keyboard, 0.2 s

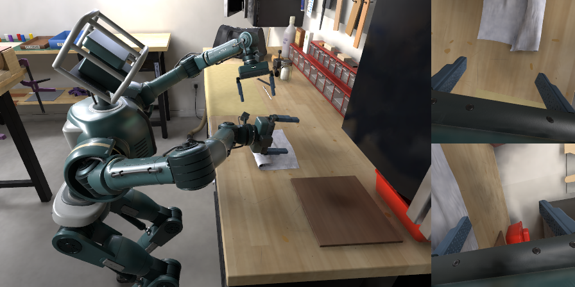R 237 485 790, 97 16 21, 16 -99 0, 109. L 162 448 1026, 19 89 -41, -98 18 -6, 110. Base. Camera 564, 0 55 84, 100 0 0

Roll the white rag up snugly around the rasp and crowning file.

R> d19 f1 w2
